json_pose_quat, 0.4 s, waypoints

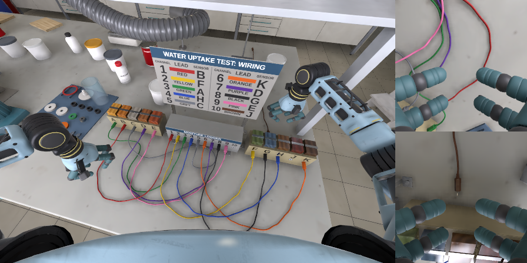R 538 -353 117, -1 1 -100, -7 -100 -1, 29, tips 19 -23 109, 19 22 110, -19 23 109, -19 -22 109. L 319 338 131, 0 0 -100, -56 83 0, 28, tips 19 22 109, 19 -22 109, -19 -22 109, -19 22 109. Base. Head 0 56. Camera 124 0 644, 55 0 -83, 0 -100 0
{"right": {"position": [0.538, -0.353, 0.117], "rotation": [0.003, -0.999, 0.036, 0.006], "gripper": 0.029, "thumb": [0.019, -0.023, 0.109], "index": [0.019, 0.022, 0.110], "middle": [-0.019, 0.023, 0.109], "ring": [-0.019, -0.022, 0.109]}, "left": {"position": [0.319, 0.338, 0.131], "rotation": [0.001, -0.296, 0.955, -0.001], "gripper": 0.028, "thumb": [0.019, 0.022, 0.109], "index": [0.019, -0.022, 0.109], "middle": [-0.019, -0.022, 0.109], "ring": [-0.019, 0.022, 0.109]}, "base": [0.000, 0.000, 0.000], "head": [-0.001, 0.980]}

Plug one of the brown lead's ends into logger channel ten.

{"right": {"position": [0.567, -0.349, 0.065], "rotation": [-0.001, -0.999, 0.035, -0.002], "thumb": [0.019, -0.022, 0.109], "index": [0.019, 0.022, 0.109]}, "left": {"rotation": [0.000, -0.296, 0.955, -0.002]}}
